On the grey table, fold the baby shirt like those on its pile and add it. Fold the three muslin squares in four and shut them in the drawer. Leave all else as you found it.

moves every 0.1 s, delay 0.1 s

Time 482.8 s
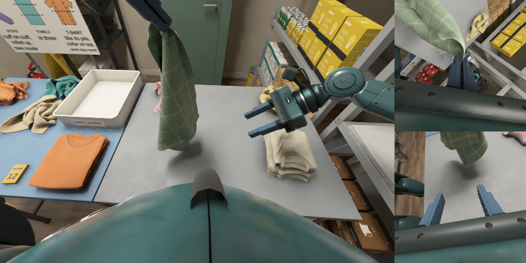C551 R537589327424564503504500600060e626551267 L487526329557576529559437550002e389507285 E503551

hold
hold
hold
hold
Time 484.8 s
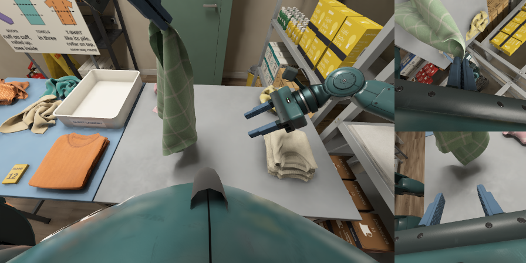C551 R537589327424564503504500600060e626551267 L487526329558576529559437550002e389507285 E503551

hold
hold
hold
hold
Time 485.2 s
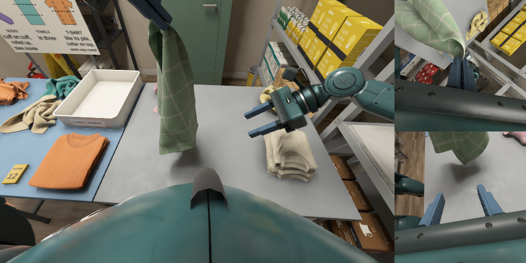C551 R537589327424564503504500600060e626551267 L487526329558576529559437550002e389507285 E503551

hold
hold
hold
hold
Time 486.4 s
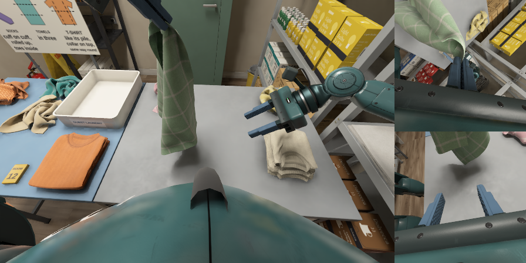C551 R537589327424564503504500600060e626551267 L487526329558576529559437550002e389507285 E503551

hold
hold
hold
hold
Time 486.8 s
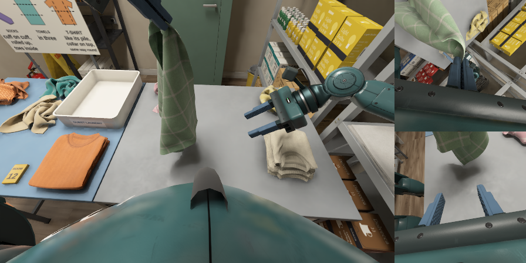C551 R537589327424564503504500600060e626551267 L487526329558576529559437550002e389507285 E503551

hold
hold
hold
hold
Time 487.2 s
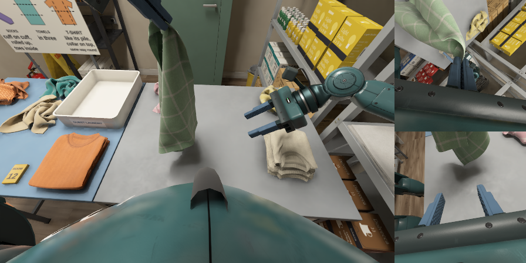C551 R537589327424564503504500600060e626551267 L487526329558576529559437550002e389507285 E503551

hold
hold
hold
hold
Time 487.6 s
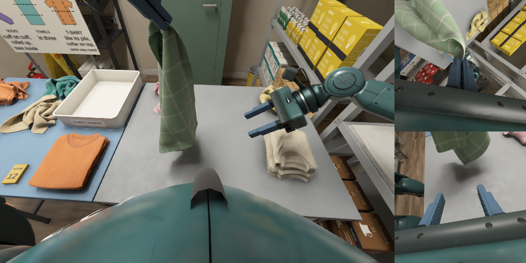C551 R537589327424564503504500600060e626551267 L487526329558576529559437550002e389507285 E503551

hold
hold
hold
hold
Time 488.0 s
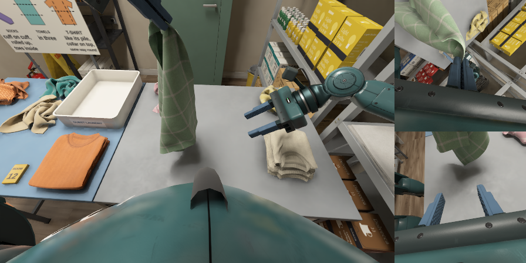C551 R537589327424564503504500600060e626551267 L487526329558576529559437550002e389507285 E503551

hold
hold
hold
hold
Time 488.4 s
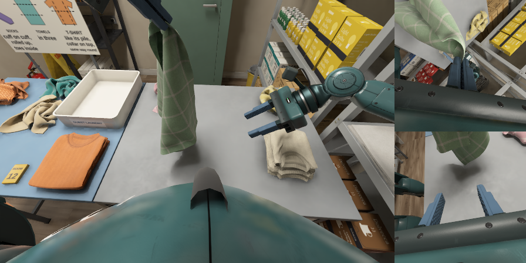C551 R537589327424564503504500600060e626551267 L487526329558576529559437550002e389507285 E503551

hold
hold
hold
hold
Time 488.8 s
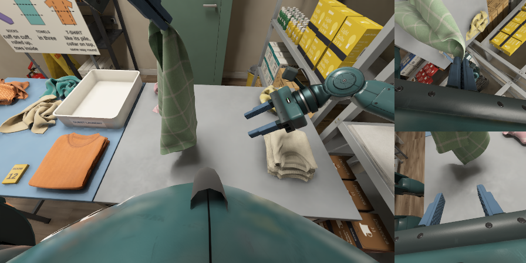C551 R537589327424564503504500600060e626551267 L487526329558576529559437550002e389507285 E503551

hold
hold
hold
hold
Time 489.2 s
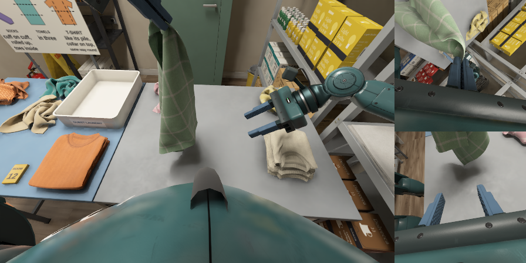C551 R537589327424564503504500600060e626551267 L487526329558576529559437550002e389507285 E503551

hold
hold
hold
hold
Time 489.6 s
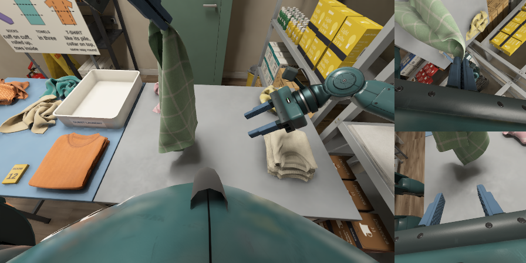C551 R537589327424564503504500600060e626551267 L487526329558576529559437550002e389507285 E503551

hold
hold
hold
hold
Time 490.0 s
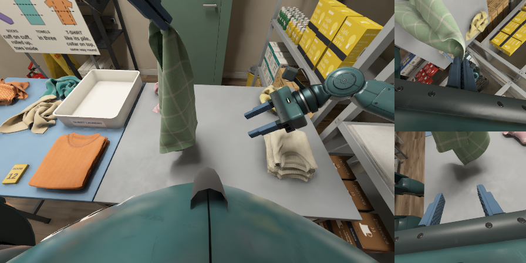C551 R537589327424564503504500600060e626551267 L487526329558576529559437550002e389507285 E503551

hold
R500500500500500500503 Le501496498
R499500500500500501500 L500499501502503502500
R497500499500500502495 L500499501504506503500
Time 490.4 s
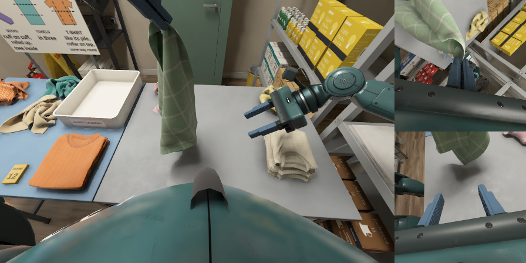C551 R536589327423564503504500600063e626552267 L487525329557577529561437547002e390506285 E503551

R495501499500500503500 L500499502505509504500
R494500498500500503500 L499498502506510504500
R494500498500500503500 L499498502506511505500
R493499498501500503500 L499497501506512506500
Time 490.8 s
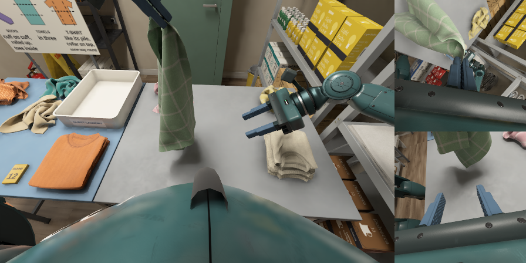C551 R534589326421561503504500600058e626553267 L486525330556578527570437534002e391507286 E503551

R492500499501500504500 L500497502507513506500
R492500498500500504503 L499498502508513506500
R492500498500500504500 L499498502508514506500
R492500498500500504494 L499497502508515507500e505497503
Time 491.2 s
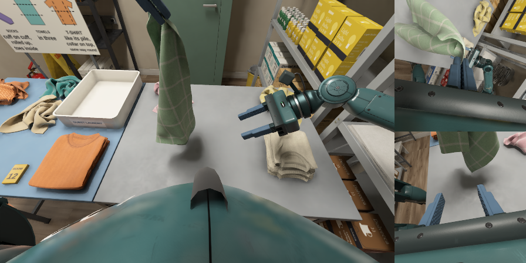C551 R530589325417556503504500600061e626554267 L486524331554581525581443509002e392507288 E503551

R492500498500500505500 L499496503508515507500
R492499498500500505494 L499496503509515507500
R491500498500500504500 L499497503509515507500
R491500498500500504500 L499497502508515507500
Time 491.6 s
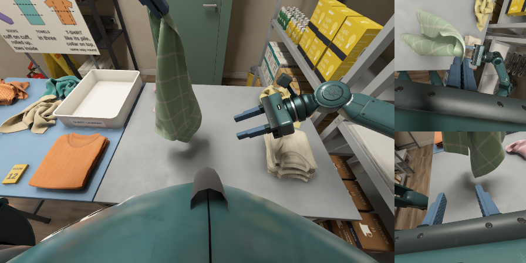C551 R527589324413550503504500600054e625557267 L485522332550583523586452484003e395506290 E503551

R492500498500500505500 L499497502508515507500
R492500498500501505500 L499497502508515507500
R492500498501501504500 L499497503508514506500e505496502
R492500498501500504503 L499498503507513506500
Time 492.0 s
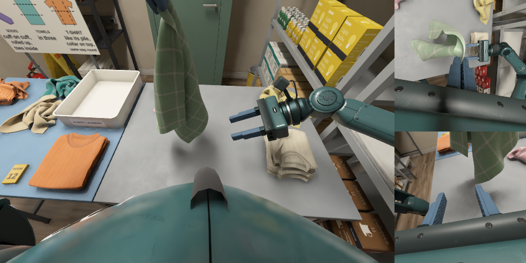C551 R524589323411545504505500600054e624559267 L485521333547585523585463463003e397505292 E503551

R493500498500500504500 L499498502507512505500
R494500499500500503496 L499498502507511505500
R494500499500500503500 L499498502506510505500
R494500499500500503500 L500497501505510505500
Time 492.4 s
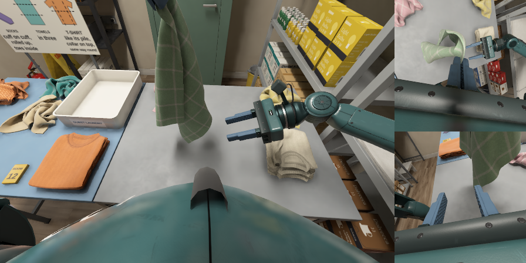C551 R520589323408539504504500600050e624561268 L485520334544587523579475444003e399505293 E503551

R495500499500500502500 L500498501504509504500
R497500499500500502500 L499499501504506503500
R498500499 L499499501502503501500
L500499500
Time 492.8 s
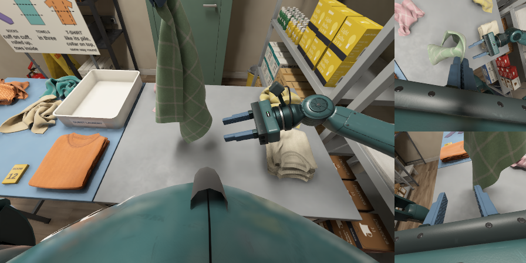C551 R519589322407537504504500600050e623562268 L484520334543587524575480437003e400505293 E503551

hold
hold
hold
hold
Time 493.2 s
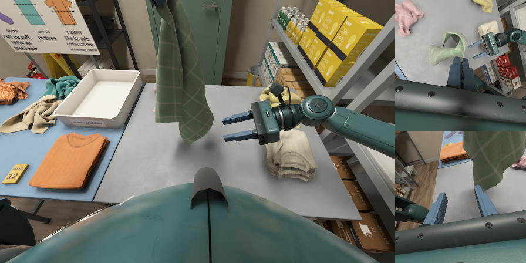C551 R519589322407537504504500600050e623562268 L484519334543587523575480437003e400505293 E503551

L500500499
hold
hold
hold
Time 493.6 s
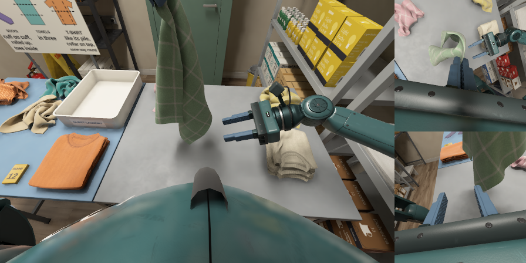C551 R519589322407537504504500600050e623562268 L484520334543587523575480437003e399505293 E503551

L500500500
hold
hold
hold
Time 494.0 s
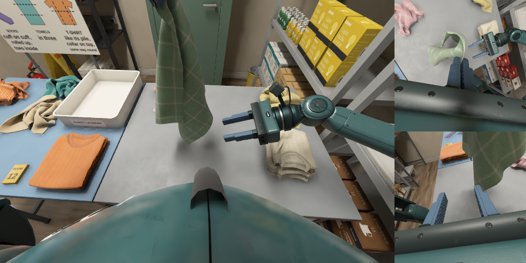C551 R519589322407537504504500600050e623562268 L485520334543587523575480437003e399505293 E503551

hold
hold
hold
hold
